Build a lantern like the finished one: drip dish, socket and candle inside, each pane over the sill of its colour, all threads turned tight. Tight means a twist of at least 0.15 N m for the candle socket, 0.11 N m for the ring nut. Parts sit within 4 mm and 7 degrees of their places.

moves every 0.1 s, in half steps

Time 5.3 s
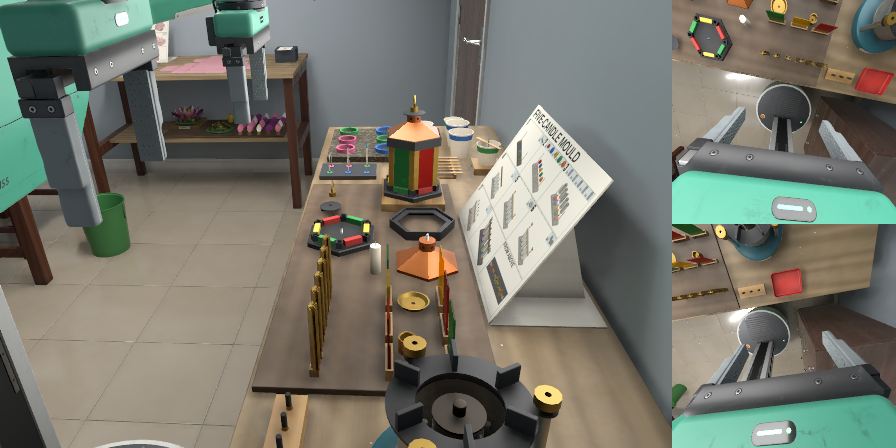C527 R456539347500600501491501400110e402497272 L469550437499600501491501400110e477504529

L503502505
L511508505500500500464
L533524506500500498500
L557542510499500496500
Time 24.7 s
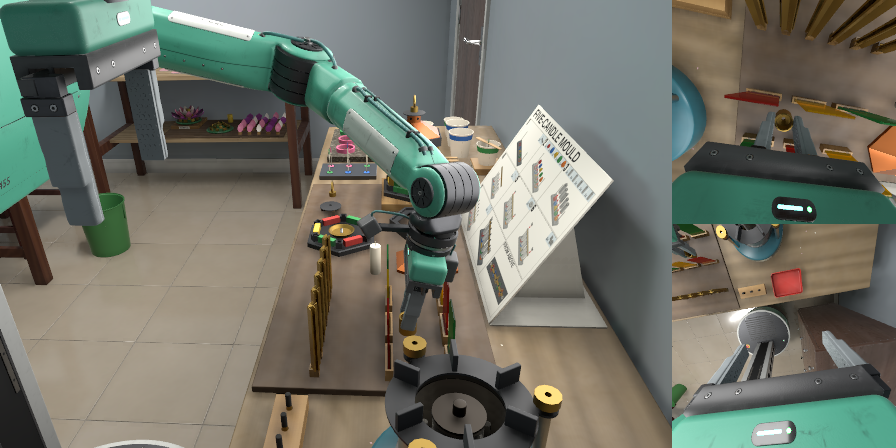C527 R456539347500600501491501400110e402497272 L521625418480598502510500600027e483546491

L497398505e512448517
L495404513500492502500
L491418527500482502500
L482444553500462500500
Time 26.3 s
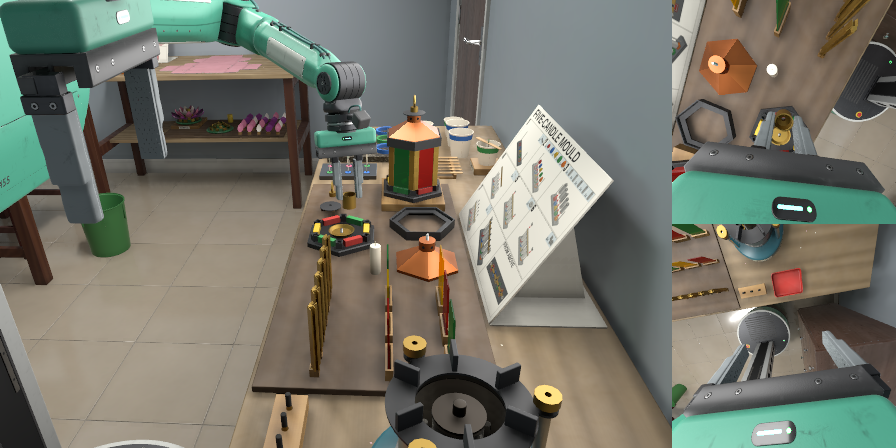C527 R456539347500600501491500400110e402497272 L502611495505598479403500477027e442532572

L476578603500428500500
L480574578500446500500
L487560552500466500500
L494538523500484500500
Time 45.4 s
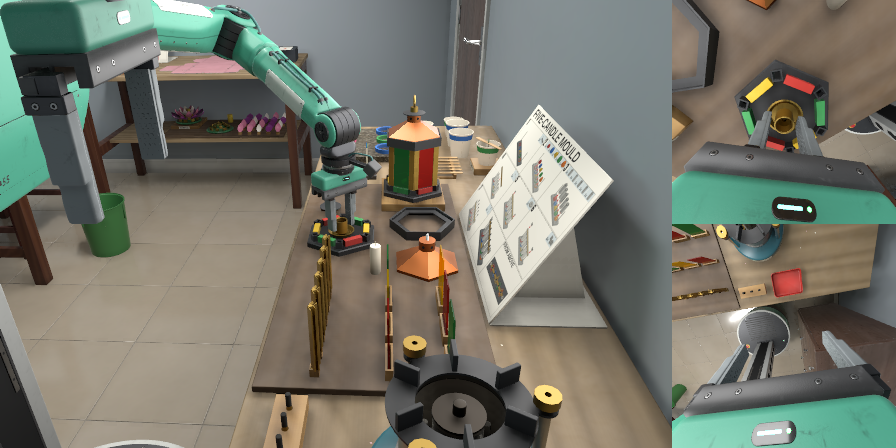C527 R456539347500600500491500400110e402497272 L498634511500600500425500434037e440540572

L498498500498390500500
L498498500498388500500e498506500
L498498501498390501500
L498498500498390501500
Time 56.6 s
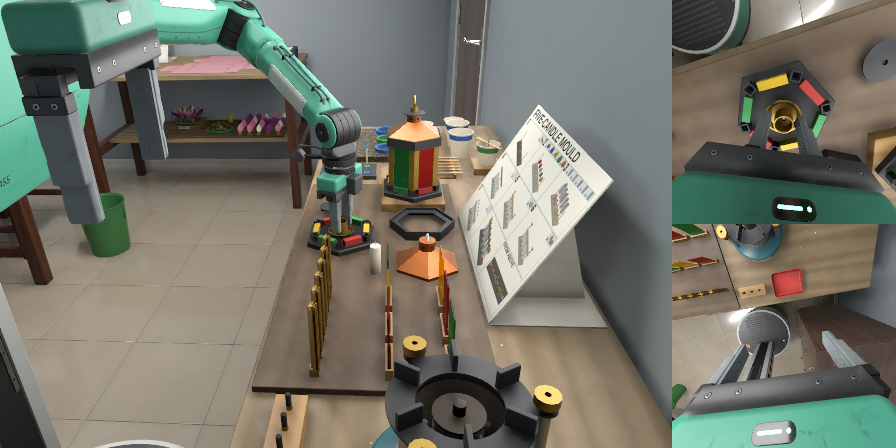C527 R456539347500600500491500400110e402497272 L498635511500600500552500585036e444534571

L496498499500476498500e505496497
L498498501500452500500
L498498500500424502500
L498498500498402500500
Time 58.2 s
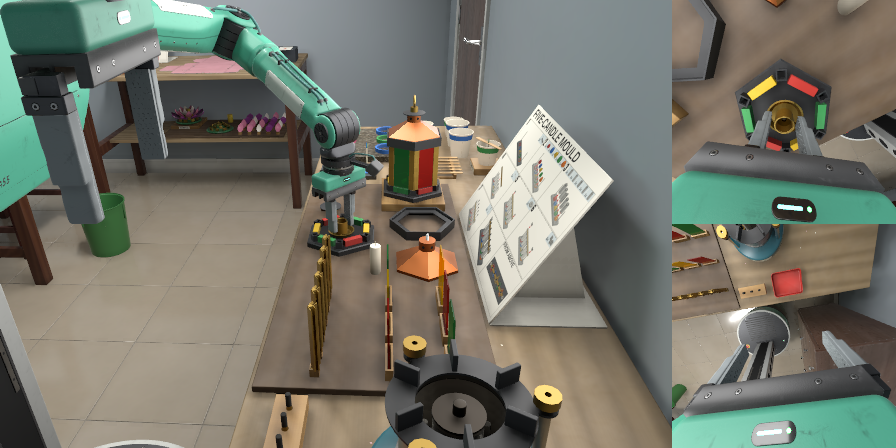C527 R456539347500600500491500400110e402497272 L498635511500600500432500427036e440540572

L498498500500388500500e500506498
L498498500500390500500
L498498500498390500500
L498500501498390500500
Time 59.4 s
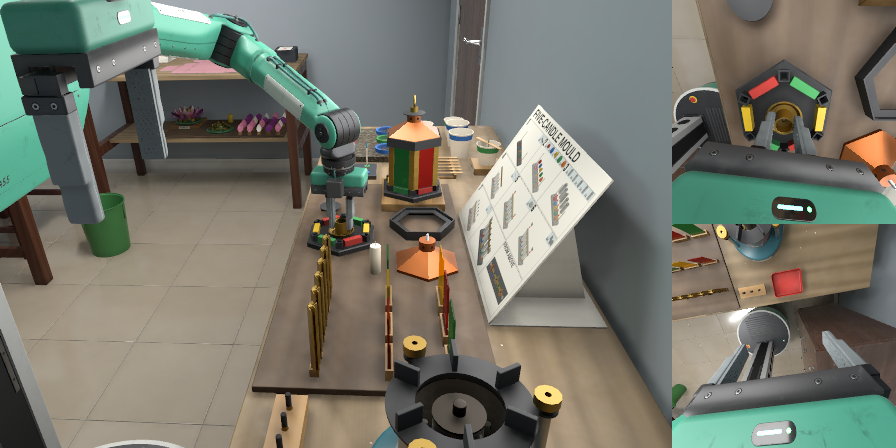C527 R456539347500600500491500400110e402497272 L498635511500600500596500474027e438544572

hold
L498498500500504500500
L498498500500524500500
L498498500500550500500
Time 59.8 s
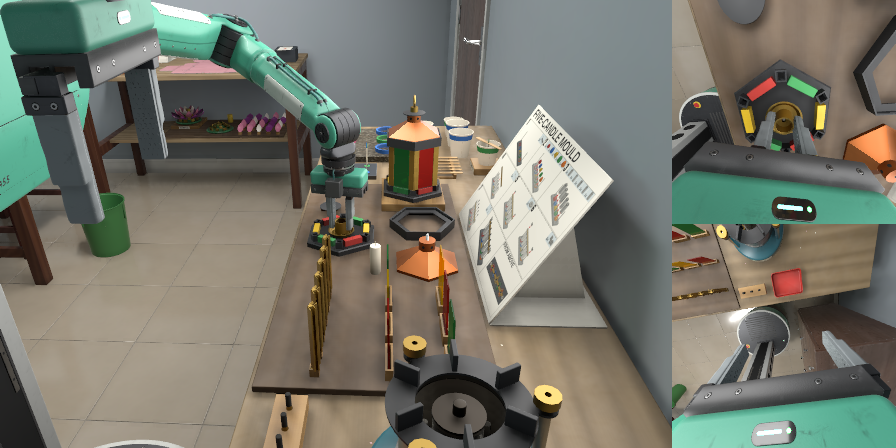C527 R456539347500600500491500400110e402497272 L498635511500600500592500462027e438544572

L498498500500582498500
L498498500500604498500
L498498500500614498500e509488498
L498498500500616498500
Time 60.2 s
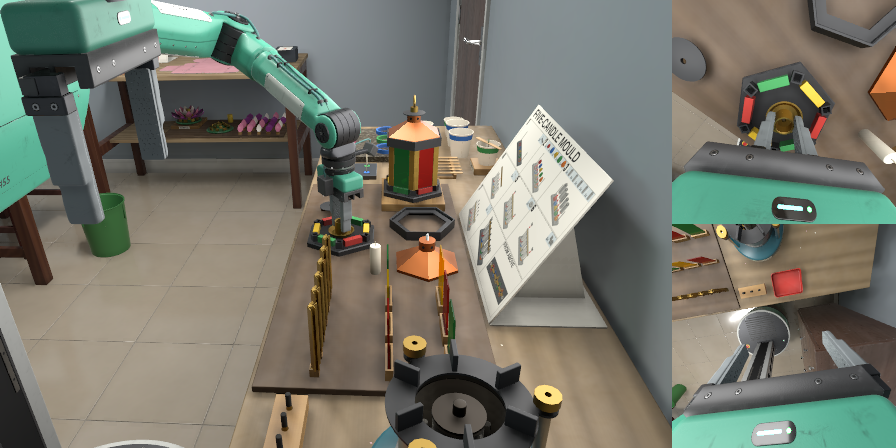C527 R456539347500600500491500400110e402497272 L498635511500600500539500408027e439543572

L498498500500618498500
L498498500500616498500
L498498501502616499500e509490496
L498498501502616499500
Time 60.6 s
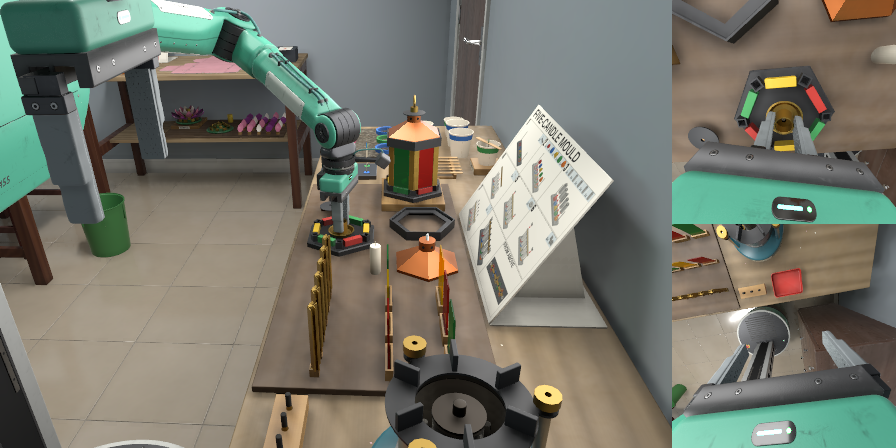C527 R456539347500600500491500400110e402497272 L498635511500600500455500411027e440541572

L498498501502616499500
L498498501502616499500
L498498501502616499500e509490496
L498498501503616497500
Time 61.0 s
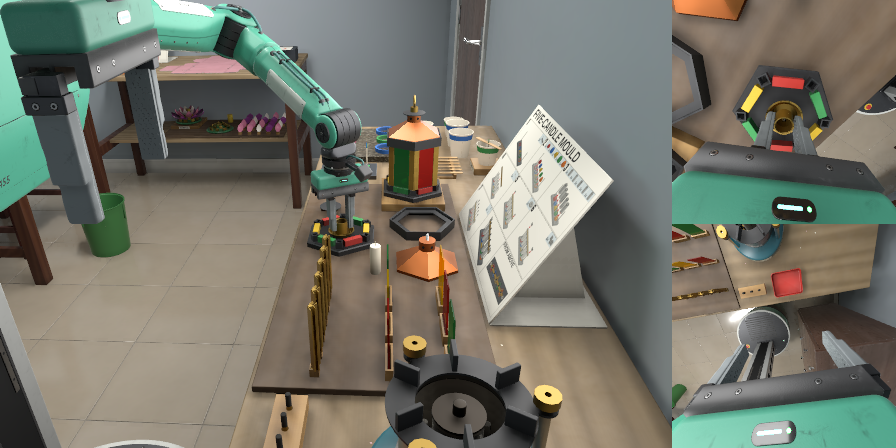C527 R456539347500600500491500400110e402497272 L498635511499600500403499477027e441539572

L498498501501618496500
L498498501500616498500e507490498
L498498501500614498500
L498498501501612496500
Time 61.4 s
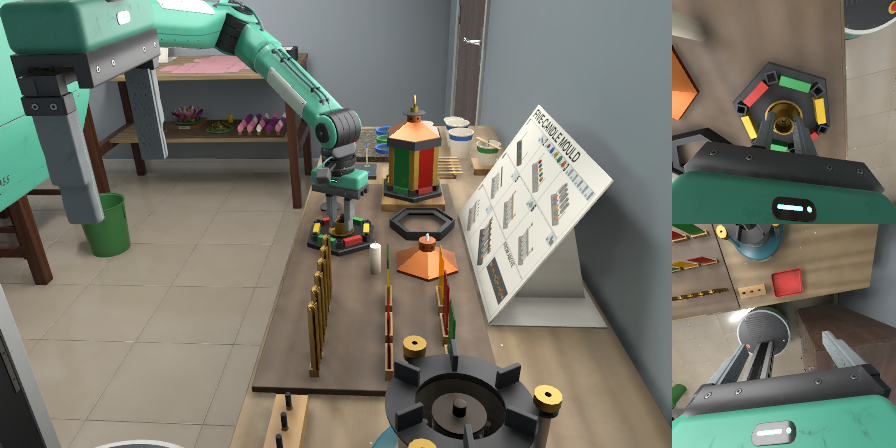C527 R456539347500600500491500400110e402497272 L498635511499600500419499559027e442537572

L500498502501592496500
L500498502500568498500
L500498500500542498500e507492498
L500498500500524498500
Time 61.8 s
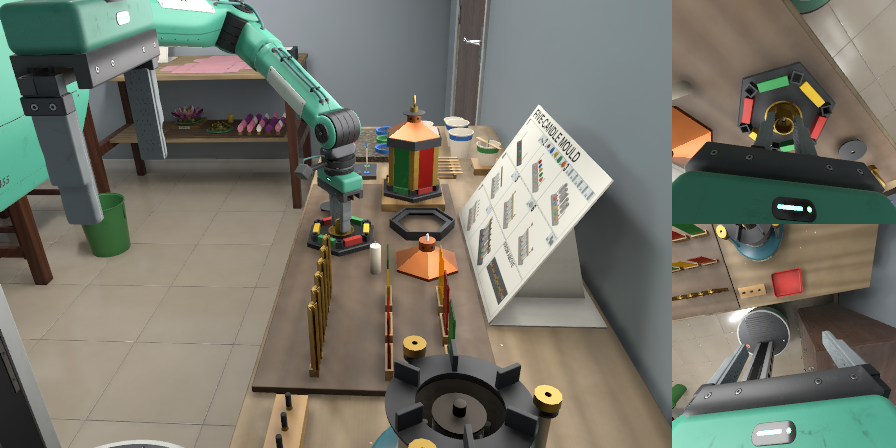C527 R456539347500600500491500400110e402497272 L498635511499600500453500588027e443536571

L500498500500518498500
L500498502500518498500
L500498502500516498500
L500498502500516498500
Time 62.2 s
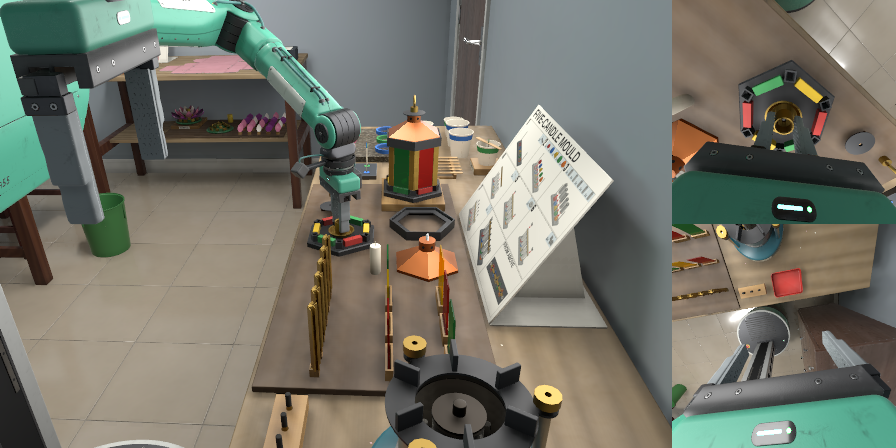C527 R456539347500600500491500400110e402497272 L498635511499600500465500594027e443536571

L500498500500516498500
L500498500500516498500
L500498500500516498500
L500498500500516498500
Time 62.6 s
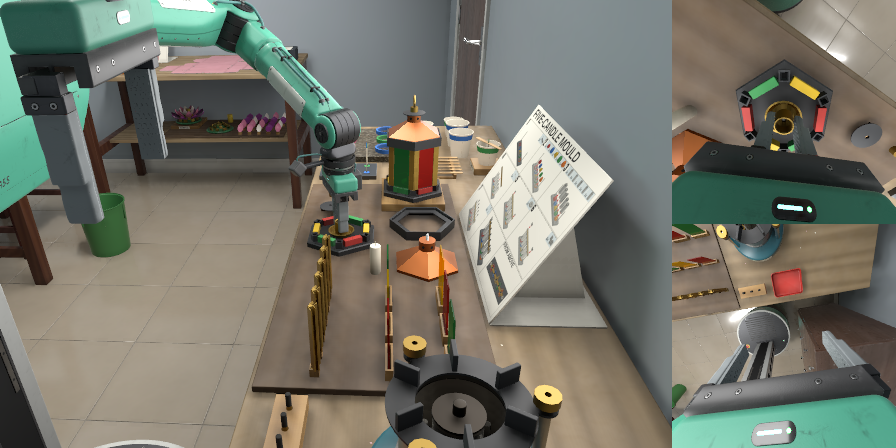C527 R456539347500600500491500400110e402497272 L498635511500600500477500597027e443535571

L500498500500516498500
L500498500500518498500
L500498500500518498500
L500498500500516498500
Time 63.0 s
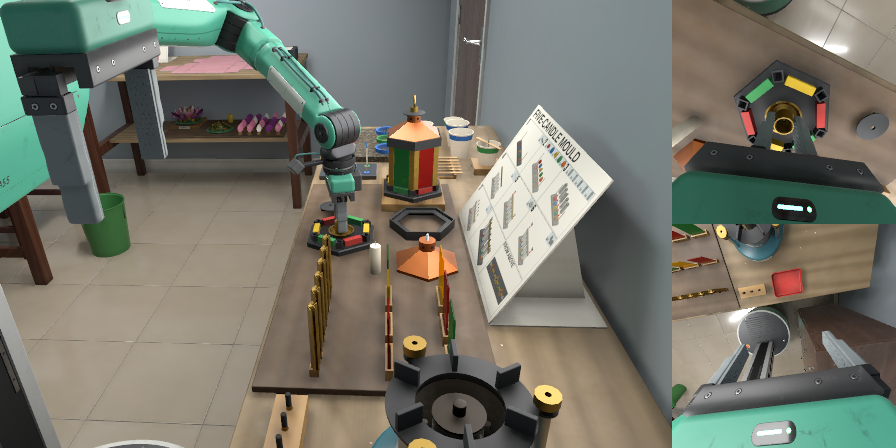C527 R456539347500600500491500400110e402497272 L498635511500600500489500599027e443535571

L500498500500516498500
L500498500500516500500
L500498500500512500500
L500498500500508498500
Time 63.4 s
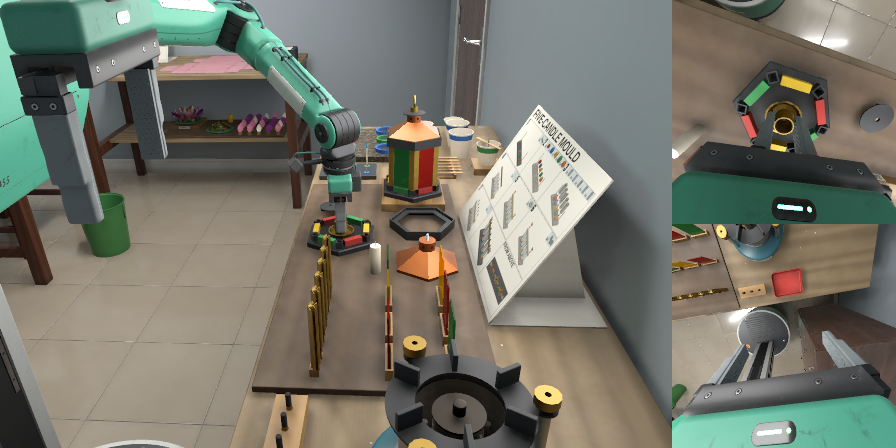C527 R456539347500600500491500400110e402497272 L498635511499600500499500600027e443535571

L498498500500500500500
hold
hold
L498498500500498500500
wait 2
L498498500500502500500
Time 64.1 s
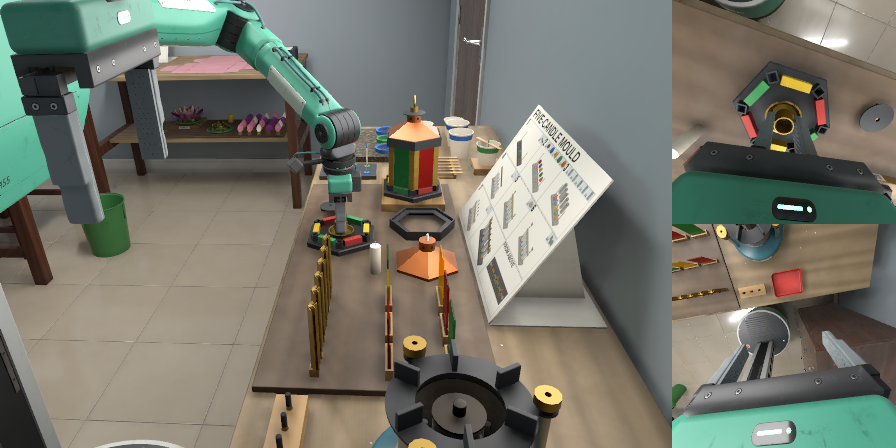C527 R456539347500600500491500400110e402497272 L498635511499600500498500600027e443535571

L498498500500508500500
L498498500500514500500
L498498500500520500500
L498498500500516500500
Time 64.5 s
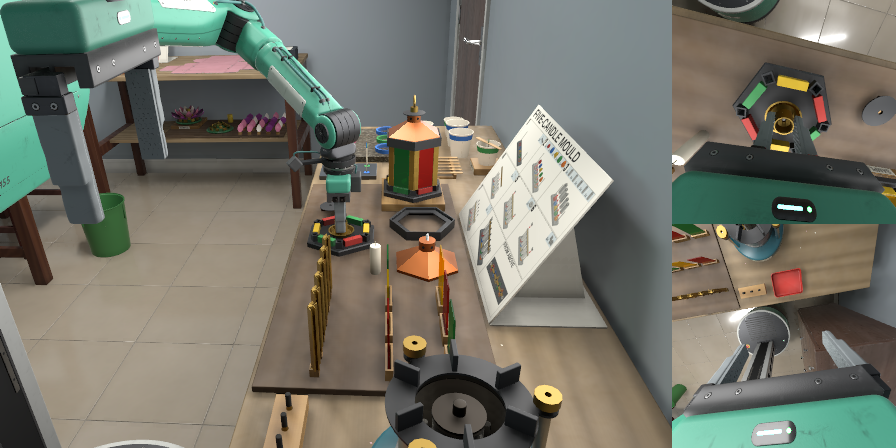C527 R456539347500600500491500400110e402497272 L498635511499600500508500600027e443535571

hold
hold
L498498500500502500510
hold
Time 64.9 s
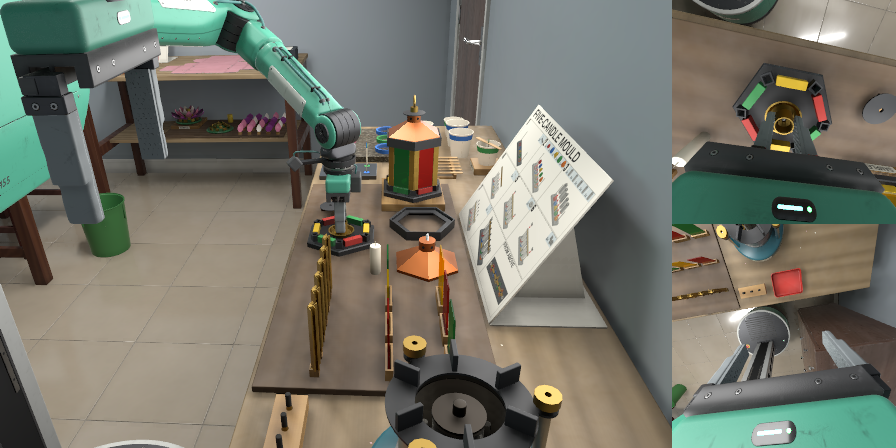C527 R456539347500600500491500400110e402497272 L498635511499600500509500600036e443535571

hold
hold
hold
L498492500
L498482500
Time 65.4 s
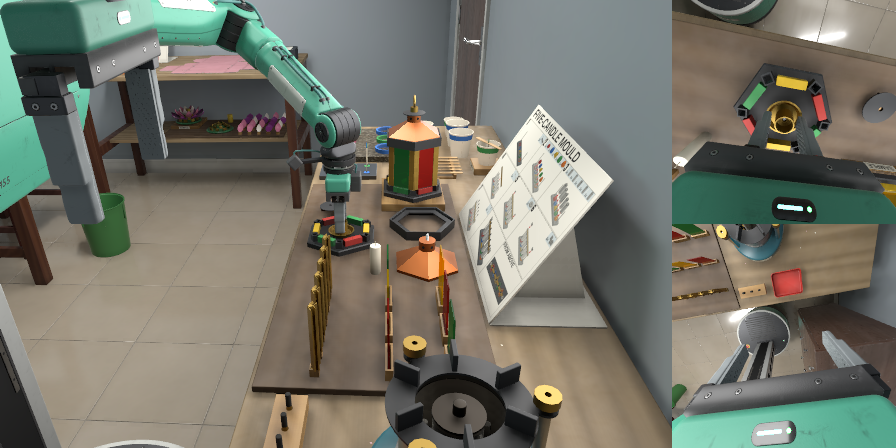C527 R456539347500600500491500400110e402497272 L498634511499600500510500600037e443535571

L500460498500496500500
L501442496500492500503
L506442483500476500500
L513452466500458500500
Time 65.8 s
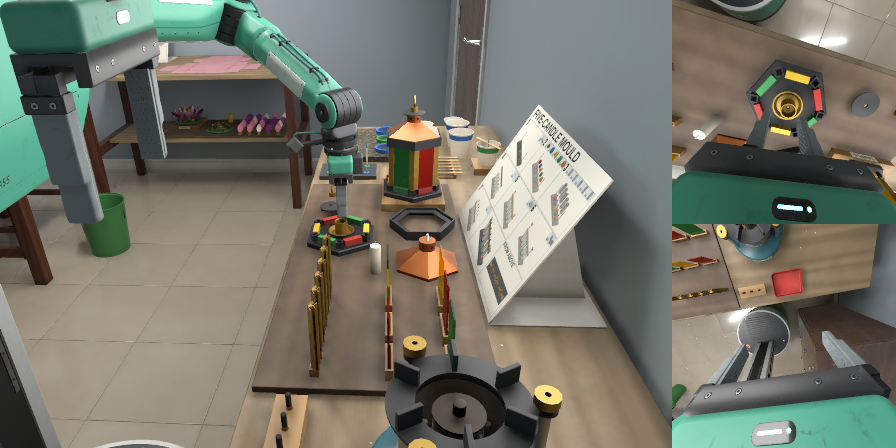C527 R456539347500600500491500400110e402497272 L499623508499600500496500600040e442532573

L521472450500438500500e540498471
L525488440500424500500
L529496433500416500500
L530498431498412500500
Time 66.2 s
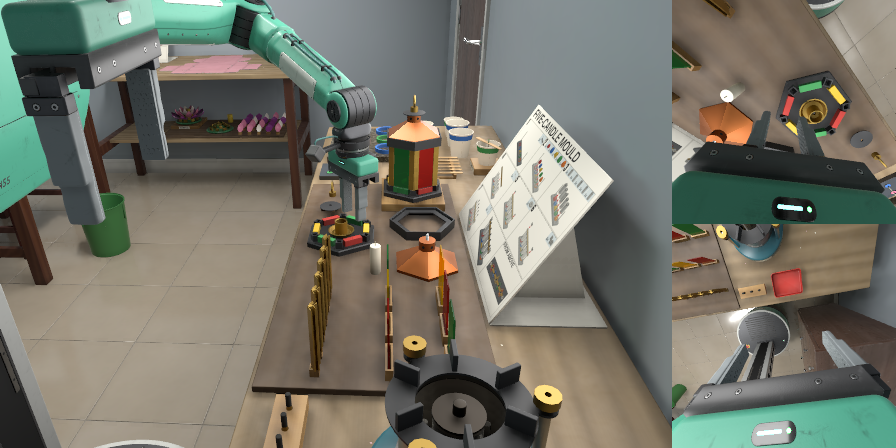C527 R456539347500600500491500400110e402497272 L506621495499600500442500582040e451533565

L532498432498410500500e550516451
L529498433500412500500e548514448
L529498435500418500500e544516449
L524500444498428500500e536516454
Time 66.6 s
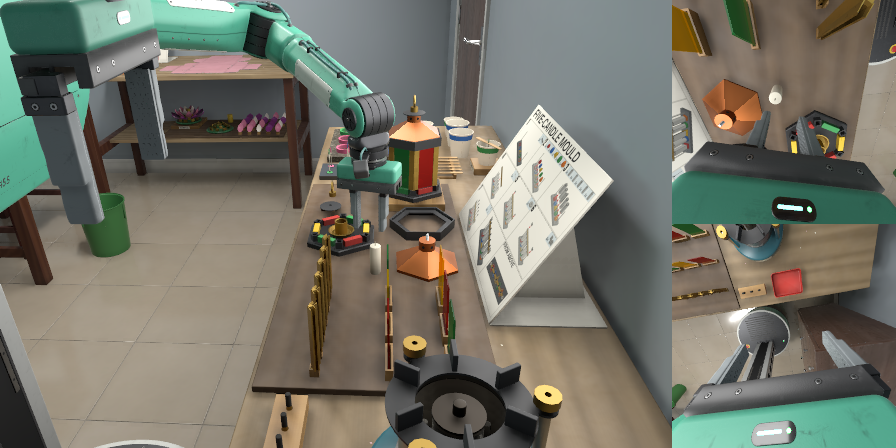C527 R456539347500600500491500400110e402497272 L512621480500600500405500532040e461537555

L517500459498444500500
L510500476500464500500
L503500488500482500500
hold
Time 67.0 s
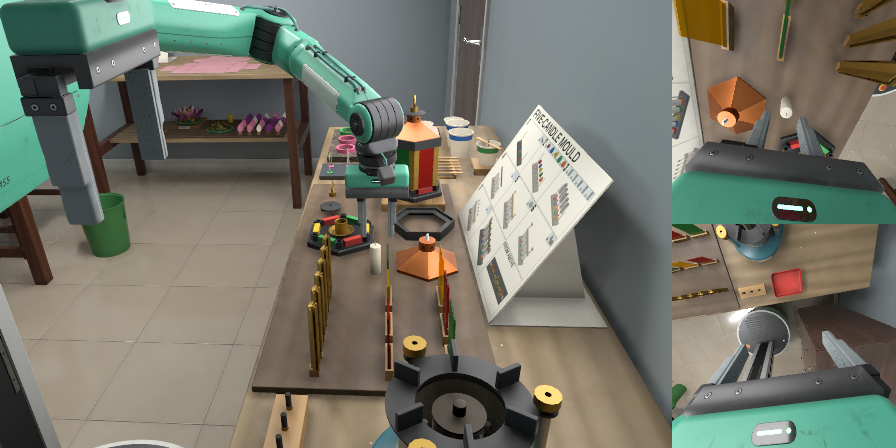C527 R456539347500600500491500400110e402497272 L515621475500600500400500509040e465539549

hold
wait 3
L499500504
hold
hold
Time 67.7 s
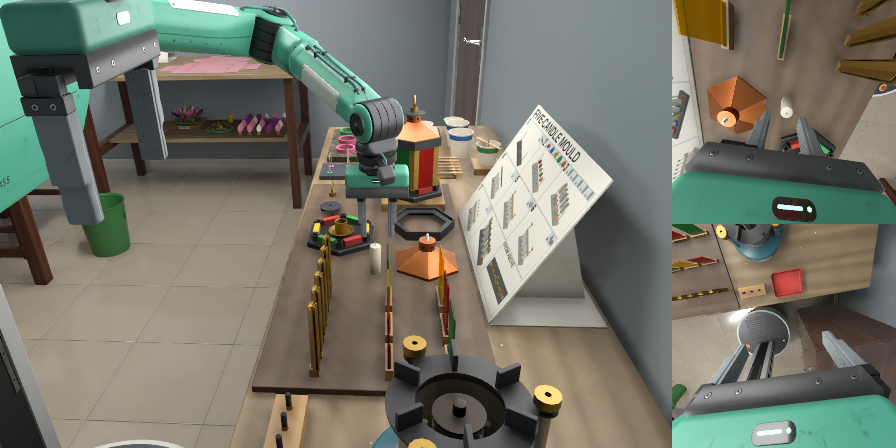C527 R456539347500600501491500400110e402497272 L515621476500600500400500509040e465539550

hold
L496502499
L496506499
L494516500
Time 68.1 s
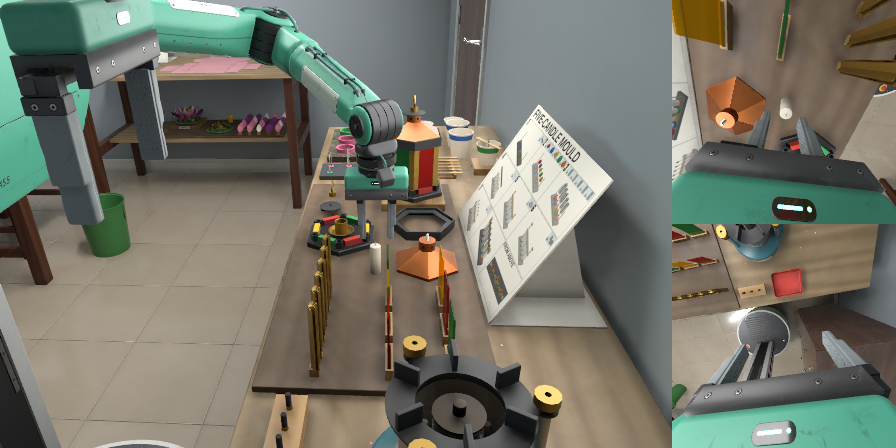C527 R456539347500600501491500400110e402497272 L515623476500600500400500509040e465539549

L494528500
L494534500
L498530501
L498520501
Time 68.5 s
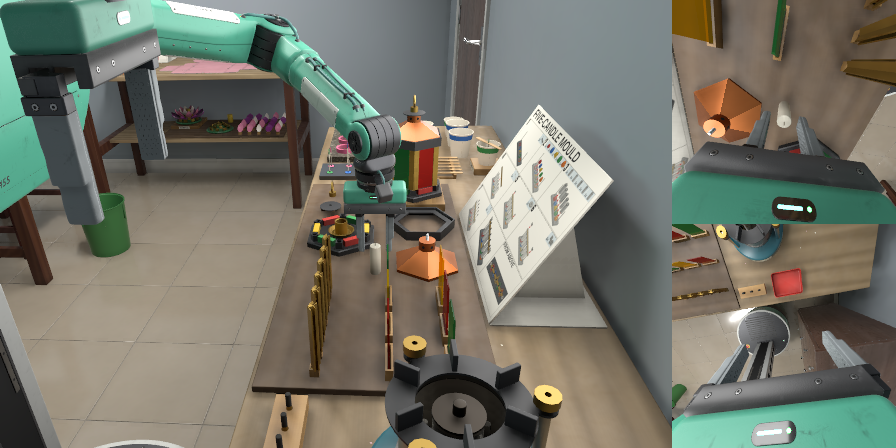C527 R456539347500600500491500400110e402497272 L514630476500600500400500509040e465542549

L498510500500500498475
hold
L498498500500500500500
hold
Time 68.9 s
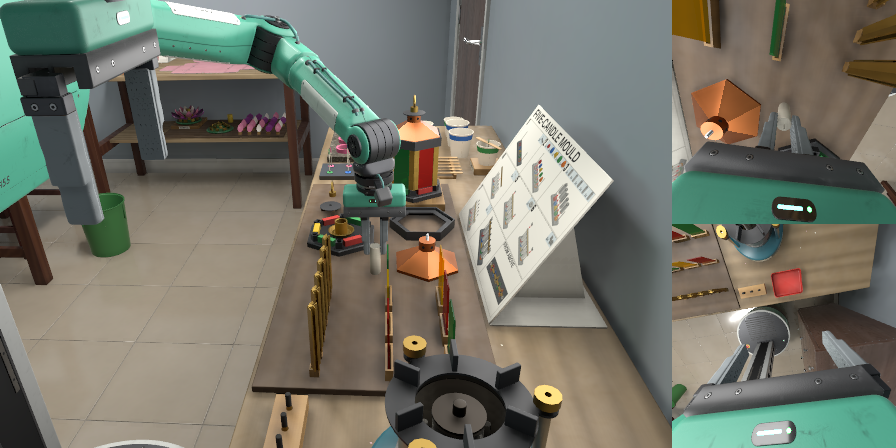C527 R456539347500600500491500400110e402497272 L514631476500600500400500509020e465543548

hold
L498492501500500500495
L497482505
L492460516500496500500
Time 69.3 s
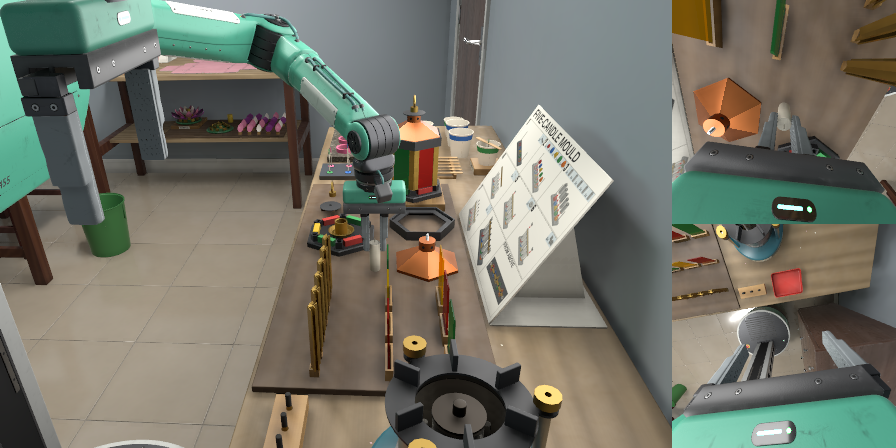C527 R456539347500600501491500400110e402497272 L513628476500600500400500509020e464543549

L484440531500490500500e483466533
L472428555500484500500e466456553
L464426578500480500500
L458444593500476500500
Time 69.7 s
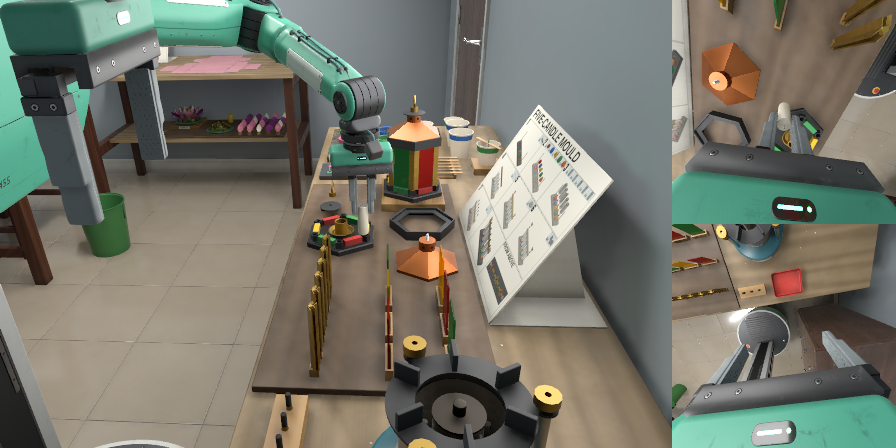C527 R456539347500600501491501400110e402497272 L508613489501600500400501496020e456534560

L453470597500474502500
L459496591500474502500
L464514578500476500500
L474526553500484500500
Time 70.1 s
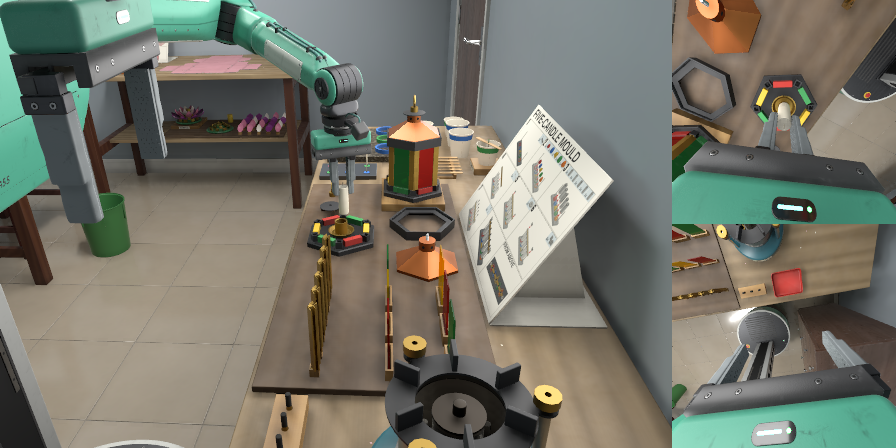C527 R456539347500600500491500400110e402497272 L499613508500600500403500477020e441532573

L483528533500492500500
L492520515500496500500
L497510505
hold
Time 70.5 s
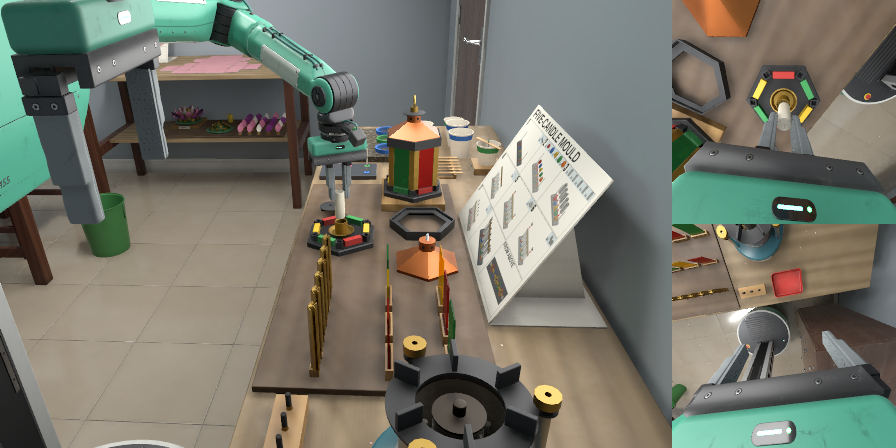C527 R456539347500600500491500400110e402497272 L498617511500600500403500475020e437533575

hold
L498498500
hold
hold
hold
hold
L499498498
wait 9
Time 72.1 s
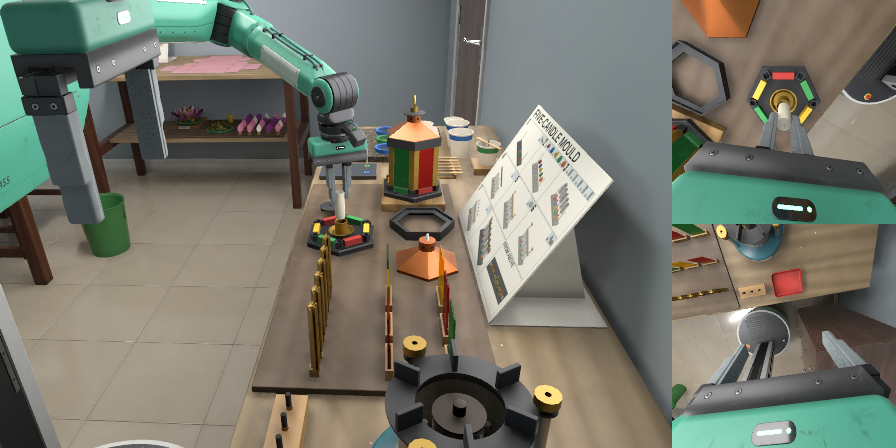C527 R456539347500600500491500400110e402497272 L498617510500600500403500475020e438533575

L499500504
L499502504
L499504504
L497504503
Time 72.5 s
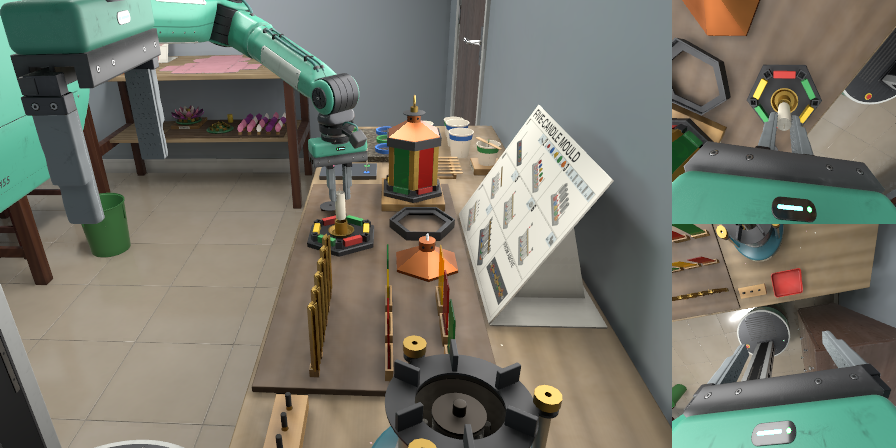C527 R456539347500600500491500400110e402497272 L498618511500600500403500475020e437533575

L498506501
L498508500
L498508500
L498508500
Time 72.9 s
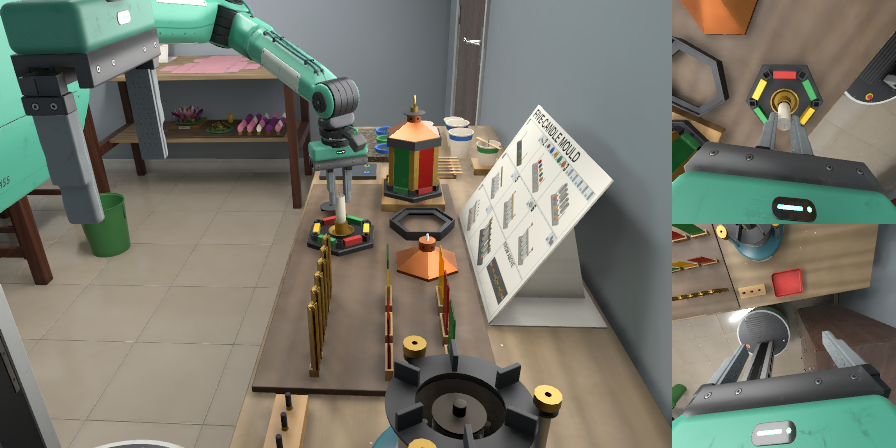C527 R456539347500600500491500400110e402497272 L498620511500600500403500475020e438533575

L498508500
L498508500
L498506500e510496494
L498506500
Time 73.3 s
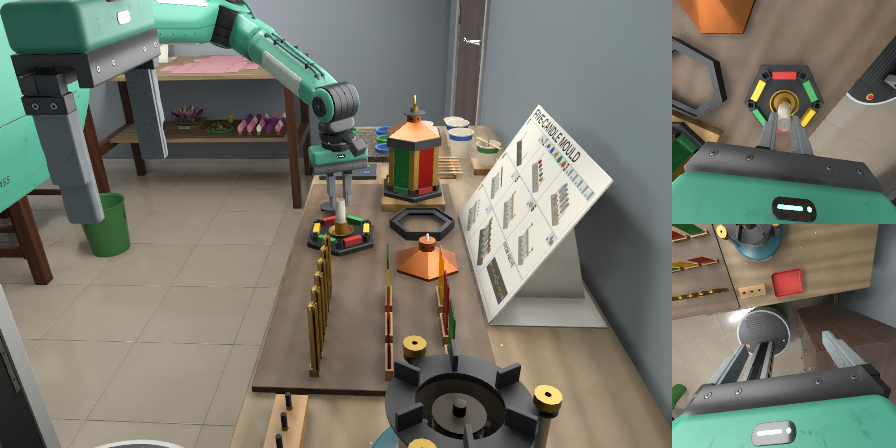C527 R456539347500600500491500400110e402497272 L498622511500600500403500475020e438534575

L498506500
L498508501
L498506501
hold
hold
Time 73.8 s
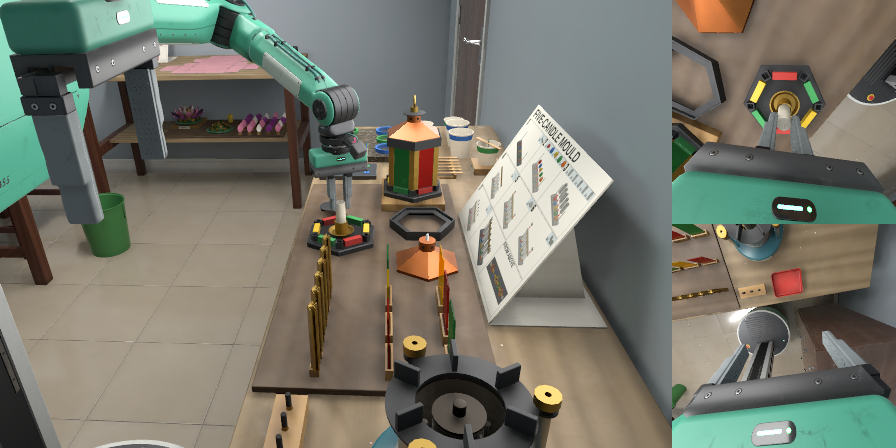C527 R456539347500600500491500400110e402497272 L498624511500600500403500475020e439534575

L498502500500500500515
hold
hold
L498498500
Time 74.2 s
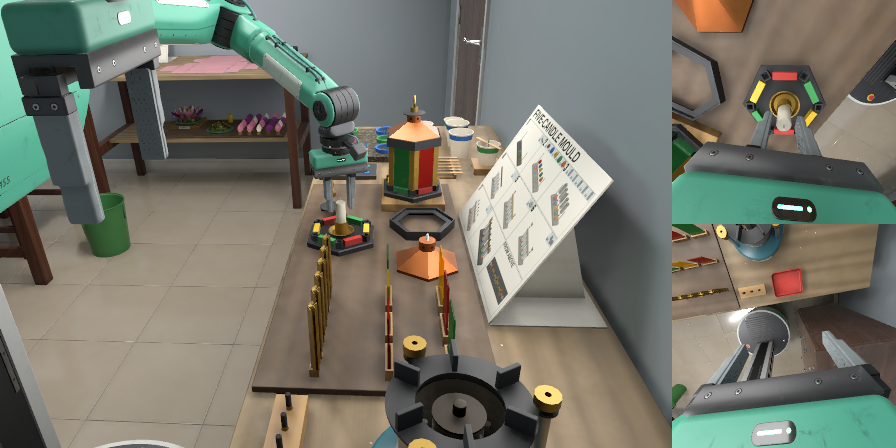C527 R456539347500600500491500400110e402497272 L498624511500600500403500475035e439534574

L498492500
L498482500
L497464497
L495438495
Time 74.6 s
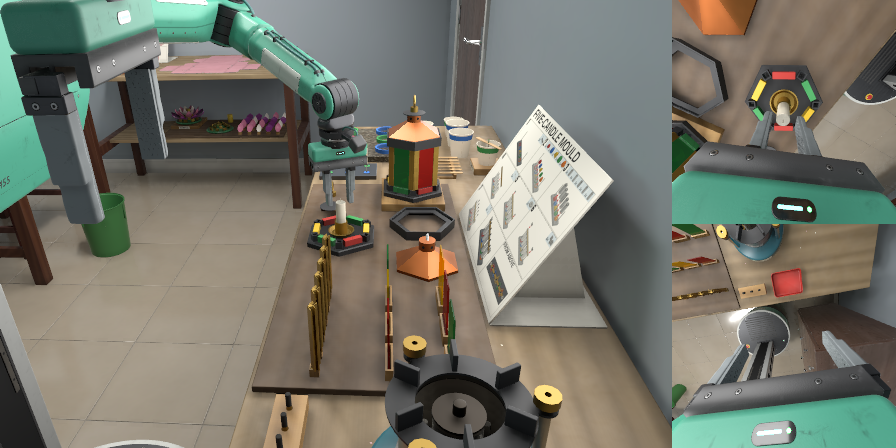C527 R456539347500600500491500400110e402497272 L498619511500600500403500475035e438533575

L496426476500504500496
L492436449502510500500
L488458418502516500500
L484480393500520500500e566506453
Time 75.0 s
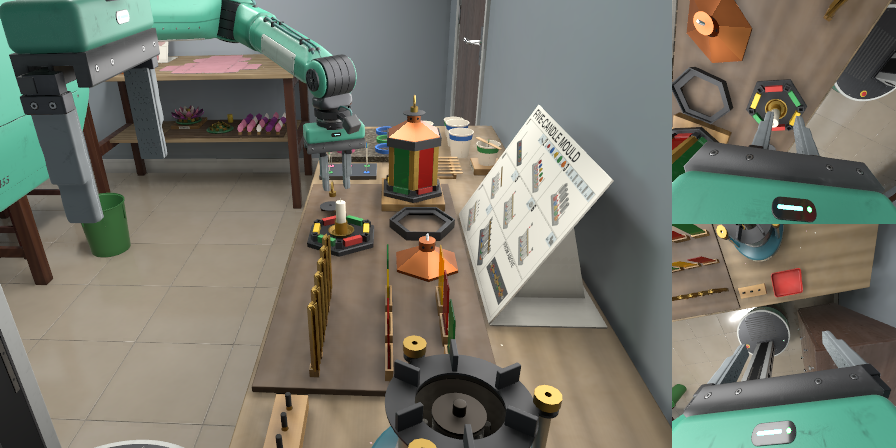C527 R456539347500600500491500400110e402497272 L496607498500600500401500483031e442530573

L483494378500522500500e577508441
L482498374500524500500e582512428
L482498376500522500500e580516419
L480498382500522500500e572518419
